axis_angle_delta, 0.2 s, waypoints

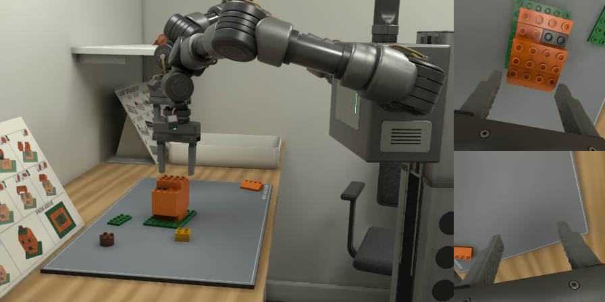R 590 -210 976, 0 0 -100, 95 -32 0, 67. L 566 25 913, 0 0 -100, 95 -32 0, 66. Base. Camera 533 1391 1242, -7 -98 -20, -100 6 2

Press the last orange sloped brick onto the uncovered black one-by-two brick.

right position: 0.0 0.0 0.0
left position: -3.2 -2.1 0.2; rotation: 0.00 0.01 1.00 1.0; gripper: 6.1
base: 0.0 0.0 0.0
